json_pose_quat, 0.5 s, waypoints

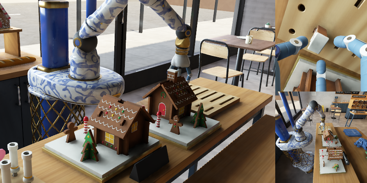R 410 279 97, 0 0 -100, 100 -4 0, 49, tips 0 -33 147, 28 16 147, -28 16 147. Base. Camera 1173 -1031 573, -58 75 -33, 78 62 6
{"arm": {"position": [0.410, 0.279, 0.097], "rotation": [0.002, -0.721, -0.693, -0.001], "gripper": 0.049, "thumb": [0.000, -0.033, 0.147], "index": [0.028, 0.016, 0.147], "middle": [-0.028, 0.016, 0.147]}, "base": [0.000, 0.000, 0.000]}

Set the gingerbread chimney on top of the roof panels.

{"arm": {"position": [0.409, 0.280, 0.068], "rotation": [0.002, -0.717, -0.697, 0.000], "gripper": 0.035, "thumb": [0.000, -0.026, 0.146], "index": [0.022, 0.013, 0.146], "middle": [-0.022, 0.013, 0.146]}}
